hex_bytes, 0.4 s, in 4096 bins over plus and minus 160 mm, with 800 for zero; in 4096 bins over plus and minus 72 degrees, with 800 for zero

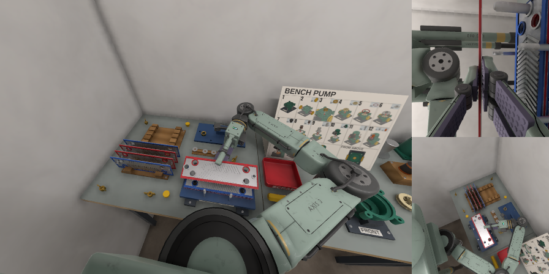R 46 395 250, -49 15 -86, 3 99 16, 3. Base. Camera 521, 0 74 67, 100 0 0

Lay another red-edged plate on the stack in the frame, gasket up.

7FE84C80B80A80C7FCFFF800800800
